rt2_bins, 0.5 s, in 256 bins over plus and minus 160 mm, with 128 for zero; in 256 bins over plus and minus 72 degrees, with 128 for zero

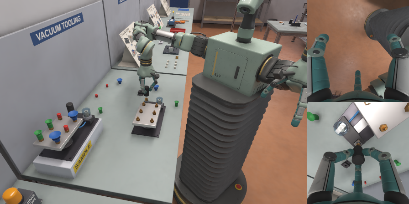R 352 -304 135, 0 1 -100, 87 -50 0, 24, tips 0 -19 146, 18 10 146, -17 11 145. L 268 325 346, 0 0 -100, 0 -100 0, 142, tips 0 82 147, 71 -41 147, -71 -41 147. Base. Camera 904 443 700, -51 -64 -57, -78 62 1

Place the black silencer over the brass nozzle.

0 129 127 113 127 128 147 239 128 128 128 128 128 128 128 128 128 128 128 128 128 128 128 0 128 128 128 128 128 128 128 128 128 128 128 128
